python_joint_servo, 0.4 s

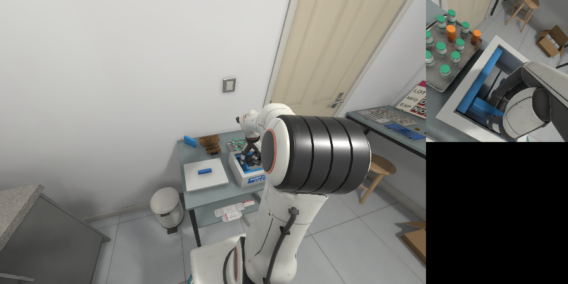R joints 20 5 118 -36 63 64, 492 -184 96, 1 36 -93, -1 -93 -36, 14, tips 21 49 176, 34 84 178, 9 85 178, -14 61 79, -31 59 72. Torso joints 494. Base. Camera 23 134 710, 73 -20 -65, -26 -97 0
arm.servo_j([0.354, 0.080, 2.052, -0.621, 1.094, 1.117])
arm.gripper.move(0.014)
arm.move_thumb(0.021, 0.049, 0.176)
arm.move_index(0.034, 0.084, 0.178)
arm.move_middle(0.009, 0.085, 0.178)
arm.move_ring(-0.014, 0.061, 0.079)
arm.move_little(-0.031, 0.059, 0.072)
torso.move(0.494)
base.move(0.000, 0.000, 0.000)

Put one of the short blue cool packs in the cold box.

arm.servo_j([0.352, 0.084, 2.062, -0.622, 1.079, 1.132])
arm.gripper.move(0.018)
arm.move_thumb(0.021, 0.046, 0.176)
arm.move_index(0.034, 0.087, 0.178)
arm.move_middle(0.009, 0.087, 0.178)
arm.move_ring(-0.014, 0.062, 0.079)
arm.move_little(-0.031, 0.059, 0.073)
